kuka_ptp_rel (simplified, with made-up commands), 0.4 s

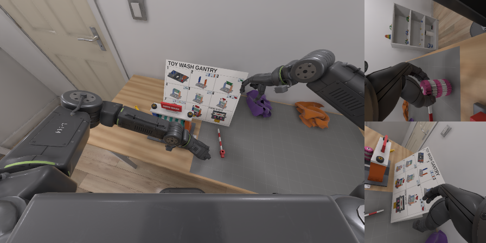R joints 60 72 -53 113 83 -64 3, 502 -281 255, 0 0 -100, 82 57 0, 52, tips 13 7 105, 20 71 106, 6 72 105, -8 34 55, -18 33 50. L joints 75 22 -116 112 73 -19 -61, 326 -98 62, 37 -44 -82, 76 65 0, 33, tips 13 -15 105, 20 -60 105, 6 -61 105, -8 -34 52, -17 -33 47. Torso joints 745. Base. Head 0 56. Camera 124 -1 622, 55 0 -83, 1 -100 0

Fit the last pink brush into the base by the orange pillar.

R: GRIP(51.7)
L: PTP_REL {A1 8.07, A2 4.49, A3 2.43, A4 6.61, A5 9.00, A6 -2.38, A7 -2.12}
L: GRIP(18.3)
L: SET_thumb({thumb_x 0.8, thumb_y -1.7, thumb_z -1.1})
L: SET_middle({middle_x -0.7, middle_y 1.2, middle_z 0.0})
L: SET_ring({ring_x 0.1, ring_y 0.0, ring_z -2.4})
L: SET_little({little_x -0.4, little_y 0.3, little_z -1.6})
